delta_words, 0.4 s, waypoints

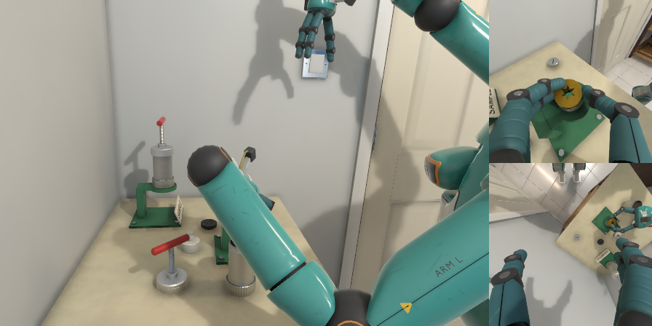R 179 -57 812, 0 100 0, -63 0 -77, 126, tips 0 -75 146, 12 74 147, -12 74 147. L 33 272 657, 35 54 76, 85 16 -51, 30, tips 0 24 145, 12 -15 144, -12 -29 147. Base. Camera 400, 1 27 96, 100 -4 0

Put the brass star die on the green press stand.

R right 0 L left 1 down 4 tipaway 0 close 15t500490497i500500500m500518495 B500500500
